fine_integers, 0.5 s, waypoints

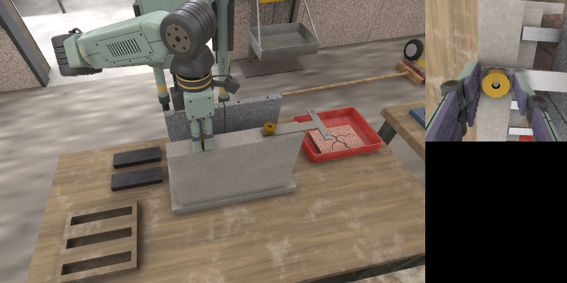R 646 116 285, 0 0 -100, -95 -33 0, 37. Base. Camera 1032 191 711, -66 -8 -75, -8 100 -4
64607,11611,28527,-25567,18240,-68,3702,0,0,0

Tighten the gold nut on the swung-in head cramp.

64605,11648,28485,-31293,2815,-44,3706,-6,-15,-1
